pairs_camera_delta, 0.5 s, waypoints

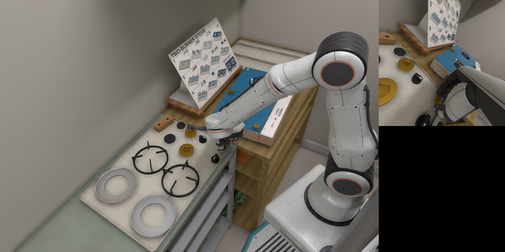R 147 81 1178, 9 70 71, 34 -69 64, 26, tips 21 43 177, 34 91 178, 9 90 177, -14 57 94, -31 56 84. Base. Camera 942, -8 -70 -71

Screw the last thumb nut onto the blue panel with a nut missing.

position x=+2 y=+7 z=+8 rotation rx=+0.2 ry=-0.8 rz=-0.6 grip=-2 thumb thumb_x=+0 thumb_y=+3 thumb_z=+0 index index_x=+0 index_y=-3 index_z=+0 middle middle_x=+0 middle_y=-2 middle_z=+0 ring ring_x=+0 ring_y=+1 ring_z=+0 little little_x=+0 little_y=+0 little_z=-1 | base forward=+0 left=-1 turn_left=+0.0
